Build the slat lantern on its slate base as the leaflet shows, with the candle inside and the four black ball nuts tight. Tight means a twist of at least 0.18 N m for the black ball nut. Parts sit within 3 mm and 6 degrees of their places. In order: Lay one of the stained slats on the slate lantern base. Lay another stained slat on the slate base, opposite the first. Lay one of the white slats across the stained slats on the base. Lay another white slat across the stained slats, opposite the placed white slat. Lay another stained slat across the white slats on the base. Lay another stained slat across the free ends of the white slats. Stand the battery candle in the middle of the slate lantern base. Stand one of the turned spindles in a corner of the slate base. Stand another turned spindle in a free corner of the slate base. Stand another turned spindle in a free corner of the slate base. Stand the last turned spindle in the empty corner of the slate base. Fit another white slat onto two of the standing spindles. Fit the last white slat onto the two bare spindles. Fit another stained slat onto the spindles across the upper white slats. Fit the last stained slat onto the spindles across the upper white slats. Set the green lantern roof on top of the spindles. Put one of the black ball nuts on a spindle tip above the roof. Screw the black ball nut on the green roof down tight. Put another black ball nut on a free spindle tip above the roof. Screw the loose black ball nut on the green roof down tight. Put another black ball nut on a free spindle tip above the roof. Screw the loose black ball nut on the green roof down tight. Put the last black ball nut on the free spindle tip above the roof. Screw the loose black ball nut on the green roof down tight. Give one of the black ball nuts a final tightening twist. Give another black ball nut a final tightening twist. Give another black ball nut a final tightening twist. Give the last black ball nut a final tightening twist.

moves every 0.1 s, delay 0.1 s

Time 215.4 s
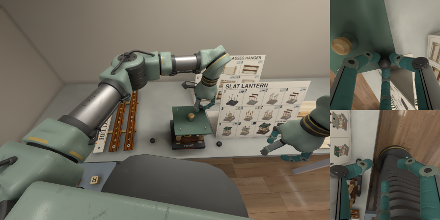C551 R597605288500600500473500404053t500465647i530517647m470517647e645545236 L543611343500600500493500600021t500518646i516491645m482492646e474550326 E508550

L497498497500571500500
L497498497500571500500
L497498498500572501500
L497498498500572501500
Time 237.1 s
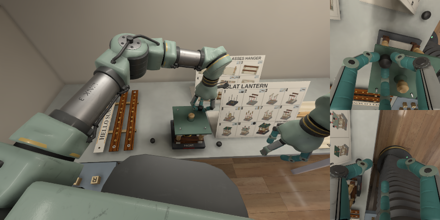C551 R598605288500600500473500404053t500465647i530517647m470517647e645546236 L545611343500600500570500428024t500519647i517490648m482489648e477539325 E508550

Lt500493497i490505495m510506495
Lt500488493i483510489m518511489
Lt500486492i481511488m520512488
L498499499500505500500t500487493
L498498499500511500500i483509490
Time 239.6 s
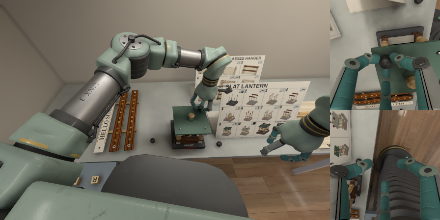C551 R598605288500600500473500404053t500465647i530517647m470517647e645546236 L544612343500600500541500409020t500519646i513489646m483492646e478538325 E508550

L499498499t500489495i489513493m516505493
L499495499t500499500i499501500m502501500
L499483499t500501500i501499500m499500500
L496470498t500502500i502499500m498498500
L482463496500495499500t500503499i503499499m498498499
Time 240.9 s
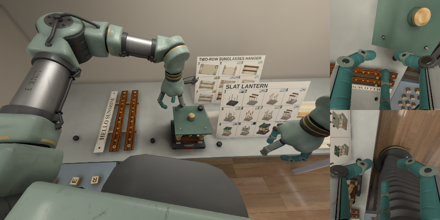C551 R598605288500600500473500404053t500465647i530517647m470517647e645546236 L502604339501600500575499434042t500529646i525485647m474486646e433530327 E508550

L424517490500478501500
L424517490500478501500
L424517490499478500500
L424517490499479500500
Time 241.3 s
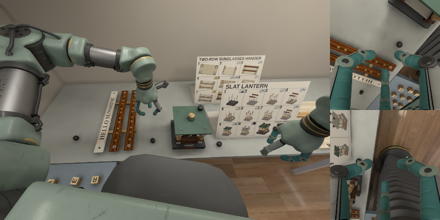C551 R598605288500600500473500404053t500465647i530517647m470517647e645546236 L476610336500600500590500457042t500529646i525485647m474485646e409534321 E508550

L425517490499479500500
L425517490500479501500
L425517490500478501500
L425517490500478501500
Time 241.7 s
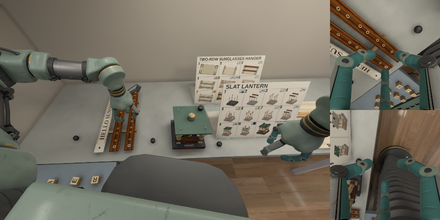C551 R598605288500600500473500404053t500465647i530517647m470517647e646546236 L450616333500600500598500481042t500529646i525485647m474485646e387540307 E508550

L425517490500478500500
L424518490500478500500
L425517490500478500500
L425518491500478501500
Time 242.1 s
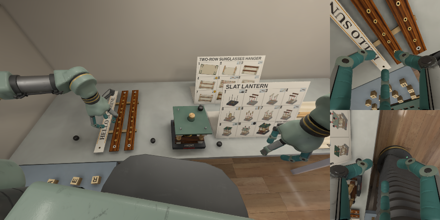C551 R598605288500600500473500404053t500465647i530517647m470517647e646546236 L424623330501600500600499508042t500529646i525485647m474485646e370546287 E508550

L426518491500479501500
L426519491500478501500
L427520491500478501500
L430522491500479501500
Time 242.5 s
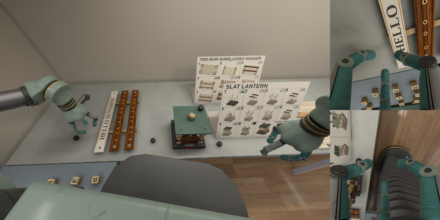C551 R598605288500600500473500404053t500465647i530517647m470517647e646546236 L398630327501600500594499534042t500529646i525485647m474485646e362550270 E508550

L437524491500481501500
L452524493500485500500
L469521495500489500500
L484513497
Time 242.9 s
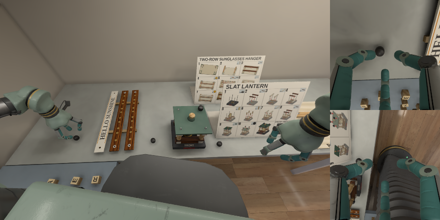C551 R598605288500600500473500404053t500465647i530517647m470517647e646546237 L381638325501600499586500551042t500529646i525485647m474485646e360552263 E508550

L494505498501497501500
hold
hold
hold
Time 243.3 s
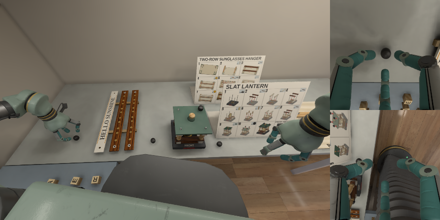C551 R598605288500600499474500404053t500465647i530517647m470517647e646546237 L378640324500600500584500554042t500529646i525485647m474485646e359553262 E508550

hold
hold
L501499500
L502499500
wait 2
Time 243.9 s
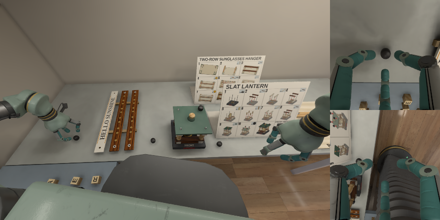C551 R598605288500600499473500404053t500465647i530517647m470517647e646546237 L378640325500600500584500554042t500529646i525485647m474485646e360553263 E508550

hold
L501507496
L501515495500499500500
L501521495
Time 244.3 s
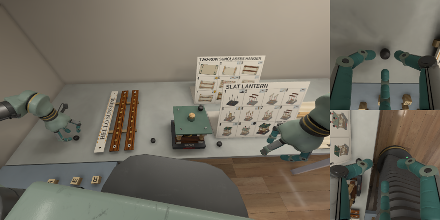C551 R598605288500600500473500404053t500465647i530517647m470517647e646546237 L379643324500600500584500554042t500529646i525485647m474485646e360553263 E508550

L500521497
L500517498
L500513498500500500500
hold
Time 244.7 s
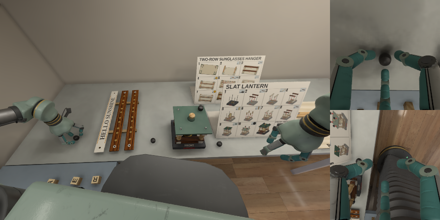C551 R598605288500600499473500404053t500465647i530517647m470517647e646546236 L379650323500600500584500555042t500529646i525485647m474485646e360554266 E508550

L500502499
hold
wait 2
L501499499t500492500i493504500m507504500
Lt500489500i490506500m510506500
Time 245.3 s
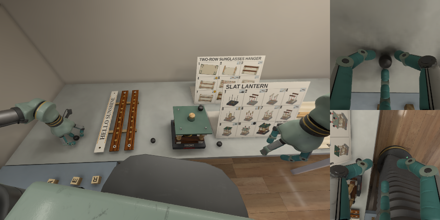C551 R598605288500600500473500404053t500465647i530517647m470517647e646546237 L378651323500600500583500555042t500529646i525485647m474485646e361554266 E508550

Lt500488500i490506500m510506500
Lt500498500i496502499m503502499
Lt500494498i491505496m509505496
Lt500489494i485509491m515508491
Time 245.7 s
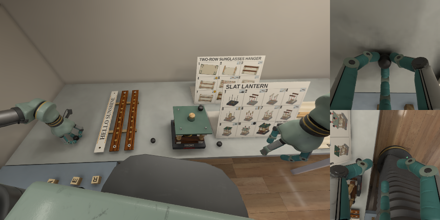C551 R598605288500600499473500404053t500465647i530517647m470517647e646546237 L379651323500600500583500555024t500519647i517490647m482490646e361554266 E508550

Lt500486493i483510490m517509490
L502497500m516509491
L508487499500497500500t500488494
L519476499501493500500
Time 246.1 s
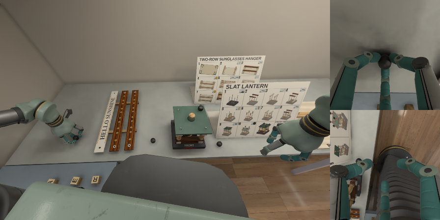C551 R598605288500600499473500404053t500465647i530517647m470517647e646546236 L379650323500600500583500556021t500518646i516491646m483491645e361554266 E508550

L538469498501487501500m516508492
L555468497500481500500
L568470497500478500500e507493525
L572472497500476500500e511492534
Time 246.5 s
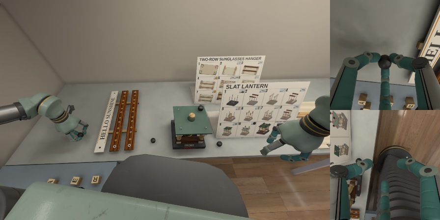C551 R598605288500600500473500404053t500465647i530517647m470517647e646546237 L393641323500600500573500568021t500518646i516491646m483491646e361553266 E508550

L573473497500476500500e516490541
L573474497499475500500
L573474497500475500500
L573475496500475499500
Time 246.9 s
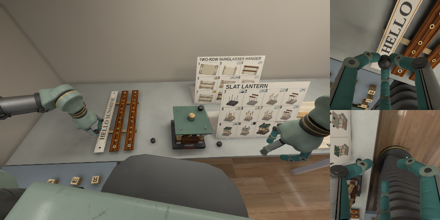C551 R598605288500600499473499404053t500465647i530517647m470517647e646546237 L418632322499600500550500586021t500518646i516491646m483491646e365550278 E508550

L573475496500475499500
L573475496500475499500
L573475497500475500500e551492558
L573475497500475500500e557492556
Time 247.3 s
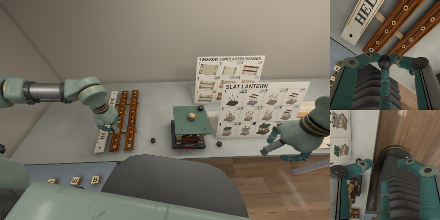C551 R598605288500600499473500404053t500465647i530517647m470517647e646546236 L447622321499600501519499598021t500518646i516491646m483491646e381548302 E508550

L573475497500475500500e559492552
L573475496500475499500e565495547
L572475496500475499500
L572475496500475499500
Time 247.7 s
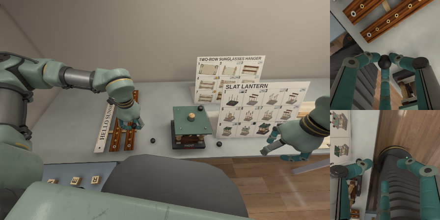C551 R598606288500600499474500404053t500465647i530517647m470517647e645546236 L472615320499600501489499599021t500518646i516491646m483491646e403546319 E508550

L572476497500475499500
L572475497500475499500
L572475497500475499500
L572475496500475499500
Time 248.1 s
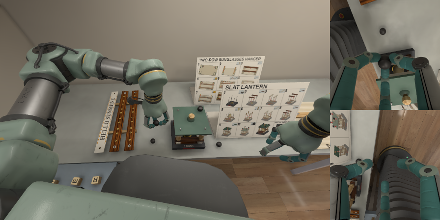C551 R598606288500600499473499404053t500465647i530517647m470517647e645546236 L497607320499600500460499592021t500518646i516491646m483491646e428544328 E508550

L572476496500475499500
L572477496500475499500
L573481497500474500500
L573486497500473500500
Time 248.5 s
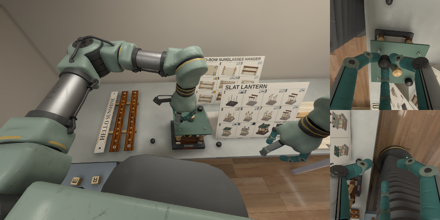C551 R598606288500600499473500404053t500465647i530517647m470517647e645546236 L523599319499600500434500575021t500518646i516491646m483491646e454542330 E508550

L570497497501473500500
L562507497501474499500
L543518497501480499500
L523522498501487499500
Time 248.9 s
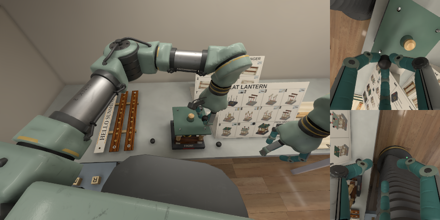C551 R598606288500600500473500404053t500465647i530517647m470517647e645546236 L544599318499600500416499554021t500518646i516491646m483491646e472542327 E508550

L507517499501493499500
hold
hold
L499499499
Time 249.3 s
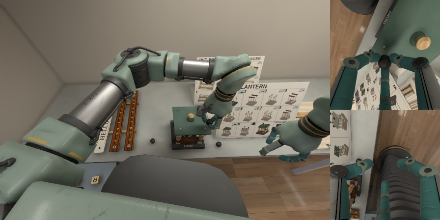C551 R597606288500600499474500404053t500465647i530517647m470517647e645546236 L548605318499600500411499546021t500518646i516491646m483491646e478547325 E508550

hold
hold
hold
L497499499
hold
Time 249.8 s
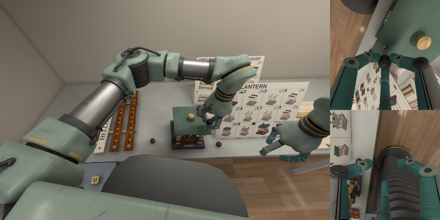C551 R598606288500600500473500404053t500465647i530517647m470517647e645546236 L548605318500600500411499546021t500518646i516491646m483491646e478548325 E508550

Li484508491
hold
hold
L494502496500480499500
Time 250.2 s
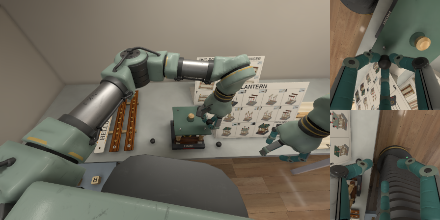C551 R598606288500600500474500404053t500465647i530517647m470517647e645546236 L548605318500600500411499546021t500517645i516491646m483491646e478548325 E508550

L490506493499461499500
L489509492499452499500
L492508494499457500500
L496507496500472500500
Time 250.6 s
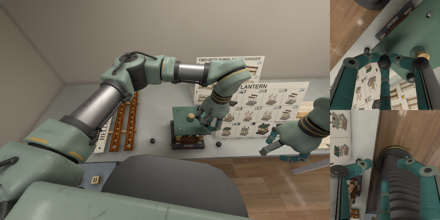C551 R598606288500600500473500404053t500465647i530517647m470517647e645546236 L545607316500600500401500513021t500517645i516491646m483491646e475552326 E508550

L498505498500486500500
L499505499
L499505499
L499505499
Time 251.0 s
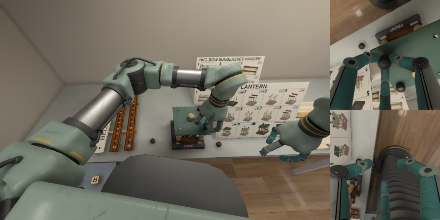C551 R598606288500600500474500404053t500465647i530517647m470517647e645546236 L545610316500600499401500488021t500517645i516491646m483491646e475556326 E508550

L498505499500502500500
L498503499500510500500
L499502499500522500500
L499500499501540500500
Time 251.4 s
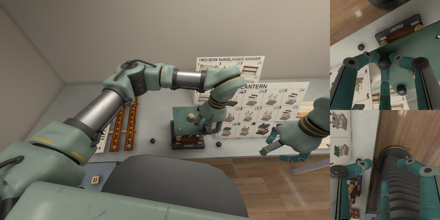C551 R598606288500600500473500404053t500465647i530517647m470517647e645546236 L545612316500600499400500495021t500517645i516490646m483491646e475557326 E508550

L499500499501555500500
L499500499500564499500
L499500499500568500500
L499500499500568500500
